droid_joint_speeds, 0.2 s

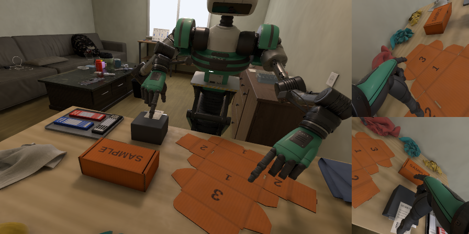R joints 40 38 -26 120 30 -94 40, 523 -183 123, 0 3 -100, 100 -2 0, 96, tips 13 -30 115, 24 129 111, 6 44 74, -10 40 67, -22 39 61. L joints 64 18 -19 55 52 -77 -32, 686 195 86, -5 -9 -99, -78 63 -2, 96, tips 13 30 115, 24 -129 111, 6 -44 74, -10 -40 66, -21 -39 60. Torso joints 212. Base. Camera 1093 17 412, -86 -19 -46, -26 96 8

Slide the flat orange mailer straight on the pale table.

[0.27, -0.64, -0.23, -0.60, -0.38, 0.06, 0.04, 0.00, 0.000, 0.000, 0.000, 0.000, 0.000, 0.000, 0.000, 0.000, 0.000, 0.000, 0.000, 0.000, 0.000, 0.000, 0.000, -0.01, 0.00, 0.00, 0.01, 0.00, 0.00, 0.00, 0.00, 0.000, 0.000, 0.000, 0.000, 0.000, 0.000, 0.000, 0.000, 0.000, 0.000, 0.000, 0.000, 0.000, 0.000, 0.000, 0.003, 0.000, 0.000, 0.00]
